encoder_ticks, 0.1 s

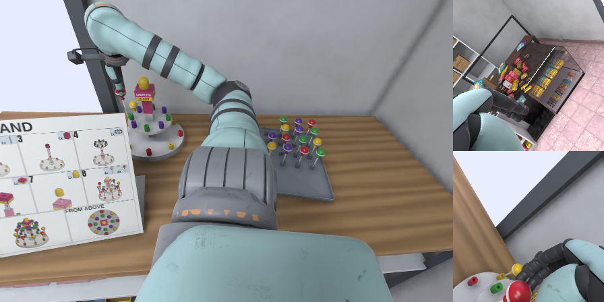R joints -3 76 33 102 92 -124 99, 360 -619 231, -2 4 -100, 47 -88 -5, 20, tips 12 22 104, 20 55 106, 6 55 106. L joints 106 93 -55 112 135 -113 84, 416 292 456, 0 0 -100, -100 0 0, 81, tips 13 10 103, 18 -89 104, 3 -90 105. Torso joints 282. Base. Head -85 44. Camera 44 -83 564, 1 -72 -69, -99 -9 9
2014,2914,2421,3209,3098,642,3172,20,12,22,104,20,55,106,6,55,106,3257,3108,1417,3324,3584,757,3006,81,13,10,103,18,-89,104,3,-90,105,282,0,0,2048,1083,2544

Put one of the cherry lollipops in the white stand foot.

2132,2886,2337,3086,2997,738,3022,6,13,33,102,19,49,104,6,50,104,3260,3108,1417,3323,3587,754,3007,81,13,10,103,18,-89,104,3,-90,105,281,0,0,2048,1083,2544
